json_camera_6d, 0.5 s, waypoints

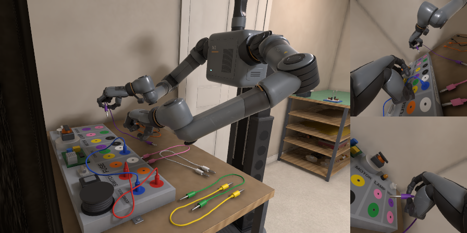R -328 -42 990, -57 70 43, -80 -36 -48, 0, tips 16 35 107, 25 58 109, 6 45 63, -14 43 57. L -140 61 740, -43 74 52, 67 65 -37, 9, tips 17 -28 107, 26 -64 109, 6 -44 75, -13 -40 67. Base. Camera 408, 4 -96 -28
{"right": {"position": [-0.328, -0.042, 0.990], "rotation": [0.179, 0.620, -0.764, -0.800, -0.361, -0.480], "gripper": 0.000, "thumb": [0.016, 0.035, 0.107], "index": [0.025, 0.058, 0.109], "middle": [0.006, 0.045, 0.063], "ring": [-0.014, 0.043, 0.057]}, "left": {"position": [-0.140, 0.061, 0.740], "rotation": [0.607, -0.190, 0.772, 0.669, 0.647, -0.367], "gripper": 0.009, "thumb": [0.017, -0.028, 0.107], "index": [0.026, -0.064, 0.109], "middle": [0.006, -0.044, 0.075], "ring": [-0.013, -0.040, 0.067]}, "base": [0.000, 0.000, 0.000]}

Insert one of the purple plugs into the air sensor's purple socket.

{"right": {"position": [-0.394, -0.051, 1.001], "rotation": [0.221, 0.829, -0.513, -0.618, -0.288, -0.731], "gripper": 0.000, "thumb": [0.019, 0.045, 0.102], "index": [0.024, 0.049, 0.103], "middle": [0.006, 0.045, 0.063], "ring": [-0.013, 0.042, 0.056]}, "left": {"position": [-0.139, 0.061, 0.740], "rotation": [0.607, -0.190, 0.771, 0.668, 0.648, -0.366], "gripper": 0.010, "thumb": [0.017, -0.028, 0.107], "index": [0.026, -0.065, 0.109], "middle": [0.006, -0.044, 0.075], "ring": [-0.013, -0.040, 0.067]}, "base": [0.000, 0.000, 0.000]}
